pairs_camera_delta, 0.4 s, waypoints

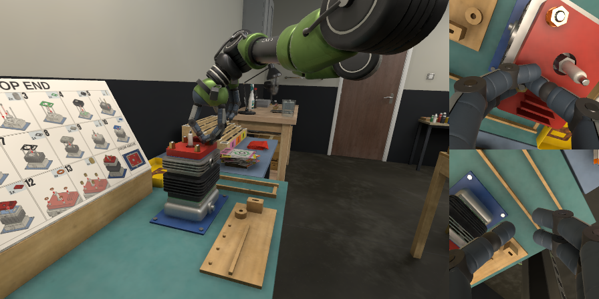R 2 -114 785, -4 96 27, 74 -16 66, 16, tips 0 -17 145, 12 16 147, -12 16 147. L -46 -29 622, -9 98 18, -99 -8 -9, 0, tips 0 9 144, 12 6 140, -12 -12 147. Base. Camera 354, 4 -96 -27

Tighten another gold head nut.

R: position x=+0 y=+0 z=+0 grip=-1 thumb thumb_x=+0 thumb_y=+0 thumb_z=+0 index index_x=+0 index_y=+0 index_z=+0 middle middle_x=+0 middle_y=+0 middle_z=+0 | L: position x=-2 y=+0 z=+1 rotation rx=+3.7 ry=+29.5 rz=+3.4 thumb thumb_x=+0 thumb_y=-36 thumb_z=-25 index index_x=+0 index_y=+14 index_z=-10 middle middle_x=+0 middle_y=+36 middle_z=-22
